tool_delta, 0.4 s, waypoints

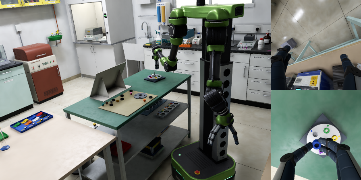R 168 724 2421, 0 100 0, -3 0 -100, 13, tips 0 -15 145, 12 15 146, -12 15 146. L 385 721 984, -12 93 -35, 97 19 16, 126, tips 0 75 145, 12 -74 147, -12 -74 147. Base. Camera 848, -4 37 93, 100 9 0

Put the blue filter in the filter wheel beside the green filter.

R502496565501500492487t500508497i500493497m500492497 L500500500500500500500 B500500500
